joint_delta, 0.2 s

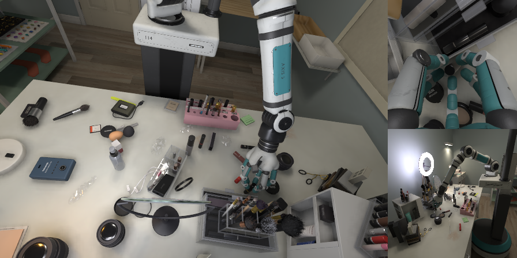R joints -43 57 89 -62 23 -81, 604 396 72, 49 0 -87, -87 0 -49, 30, tips 0 -23 146, 22 -7 147, 14 19 147, -14 19 146, -22 -7 147. Torso joints 720. Base. Camera 836 111 661, -60 8 -80, -6 99 14

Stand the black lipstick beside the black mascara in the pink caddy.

R502509492493498504499t500500500i500500500m500500500r500500500l500500500 B500500500
